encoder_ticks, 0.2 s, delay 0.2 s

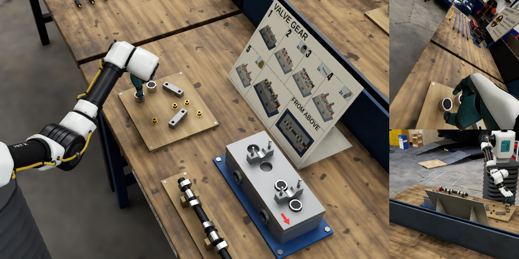R joints 43 -3 67 20 -80 -37, 634 -137 49, 0 0 -100, 77 64 0, 26, tips 15 19 125, 15 75 125, 6 44 74, -10 40 66, -21 39 59. Torso joints 401. Base. Camera -272 -834 1197, 56 31 -76, 49 -87 0
2534,2012,2813,2272,1143,1629,26,15,19,125,15,75,125,6,44,74,-10,40,66,-21,39,59,401,0,0,2048

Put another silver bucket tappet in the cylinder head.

2528,2014,2781,2279,1176,1610,26,15,19,125,15,75,125,6,43,74,-10,40,66,-21,39,59,401,0,0,2048
